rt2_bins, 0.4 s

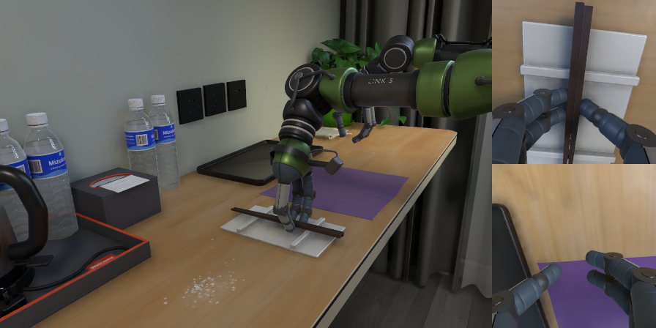R 470 -176 837, 18 1 -98, -98 7 -18, 25, tips 0 -22 145, 12 21 147, -12 21 147. L 406 250 772, 0 0 -100, -3 100 0, 9, tips 0 13 145, 12 -13 147, -12 -13 147. Base. Camera 96 793 1077, 58 -76 -30, -80 -59 -4

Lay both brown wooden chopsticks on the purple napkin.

0 128 128 128 128 128 128 203 128 128 128 128 128 128 128 128 128 128 128 132 128 128 128 255 128 128 128 128 128 128 128 128 128 128 128 128
